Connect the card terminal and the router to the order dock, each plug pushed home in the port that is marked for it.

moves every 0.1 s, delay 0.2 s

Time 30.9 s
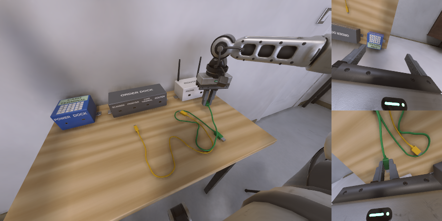C540 R545572350500600500404500473014e600516304 L397498310500600500407500462110e413477249 E478540

R510513538e484498514
R501513532
R495508522
R494503512
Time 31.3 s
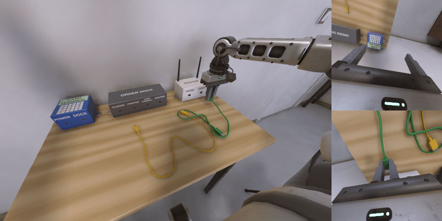C540 R549576365500600499408500462014e594515309 L397498310500600500407500462110e413477249 E478540

hold
R499500501500499500500
hold
R500500500500500500500
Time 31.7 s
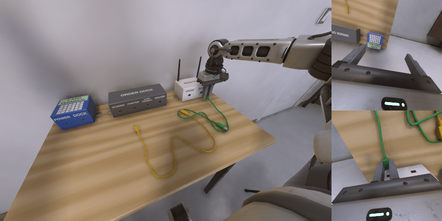C540 R548577368500600500408500462014e591515311 L397498310500600500407500462110e413477249 E478540

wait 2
R500500501
R500499503
R500499504
R499500505
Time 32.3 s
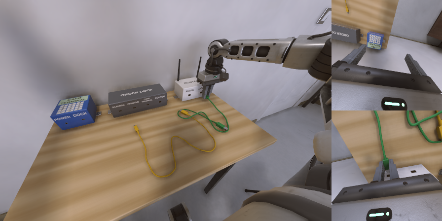C540 R548577369500600500408500461014e591515312 L397498310500600500407500462110e413477249 E478540

R498500505
R498500505
R498500505
R498500505
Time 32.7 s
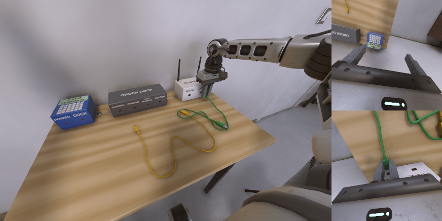C540 R547577371500600500408500461014e589515313 L397498310500600500407500462110e413477249 E478540

R498500505
R498500505
R497500506
R497500507
